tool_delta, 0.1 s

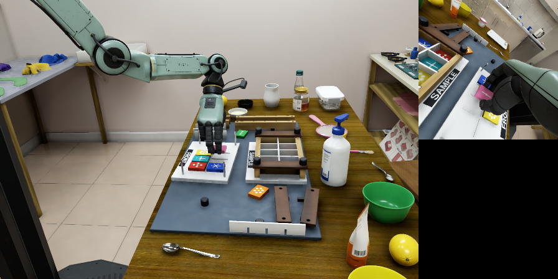R -7 501 1010, 0 100 -1, -22 -1 -98, 34, tips 20 30 149, 30 83 149, 8 82 150, -13 50 68. Base. Camera 577, -3 43 90, 100 7 0

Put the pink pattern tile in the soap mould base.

R505478512501499501486t500507499i500498499m500496499r500502499 B500500500
